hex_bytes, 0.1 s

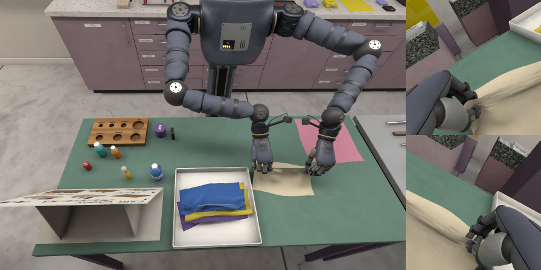R 271 761 411, 19 98 -9, -2 -8 -100, 0, tips 17 47 121, 22 61 125, 4 60 124, -12 52 120, -28 57 109. L 438 761 404, -19 98 -8, 1 9 100, 0, tips 17 -47 121, 21 -60 126, 4 -57 124, -12 -51 121, -28 -55 109. Base. Camera 826, 2 80 59, 100 -3 0

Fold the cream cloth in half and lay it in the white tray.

8037F97E6800800800FFF8008008008008008008008008008008008008008008008048077E4800800800FFF8008008008008008008008008008007EF800800800800800800800
